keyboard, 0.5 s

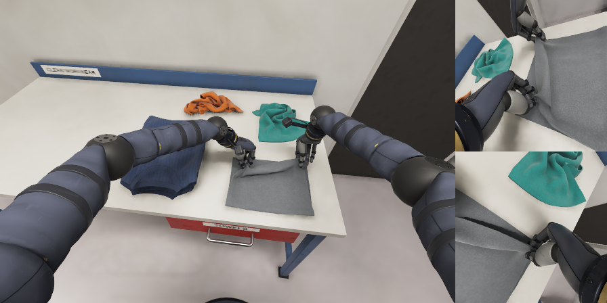R 274 629 495, -5 88 -48, 11 48 87, 0, tips 12 37 125, 21 51 126, 4 50 126, -13 47 122, -28 49 109. L 66 632 490, 2 99 -15, -86 -6 -51, 0, tips 16 -43 123, 22 -59 126, 4 -56 125, -12 -50 122, -27 -53 110. Base. Head 6 49. Camera 1473, 0 75 66, 100 0 0

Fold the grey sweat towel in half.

R> f2 L> f2 w1
